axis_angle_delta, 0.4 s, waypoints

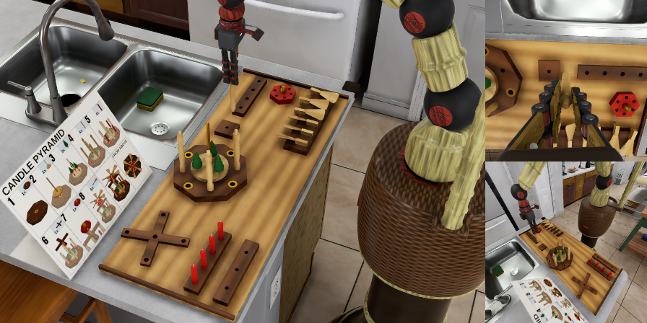R 656 -216 193, 0 0 -100, 1 -100 0, 15. Base. Camera 94 1247 1385, 24 -67 -70, -94 -34 0

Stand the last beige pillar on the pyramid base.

position: 0.9 12.1 0.3; rotation: 0.24 0.97 -0.09 0.1; gripper: 0.0
base: 0.0 0.0 0.0
